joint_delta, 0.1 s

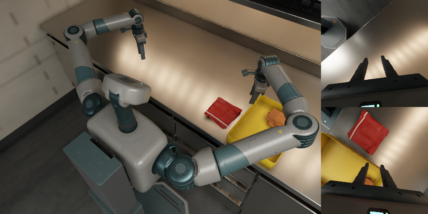R joints 104 37 -99 89 -78 82 -67, 683 -202 1040, 8 12 -99, 88 46 12, 44. L joints 121 64 -120 93 103 -88 -3, 581 499 1042, 0 0 -100, 48 88 0, 50. Torso joints 696. Base. Camera -229 -490 2060, 43 47 -77, 67 -74 -7

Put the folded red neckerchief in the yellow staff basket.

R503444486497498508657500 L500500500500500501500500 B500500500
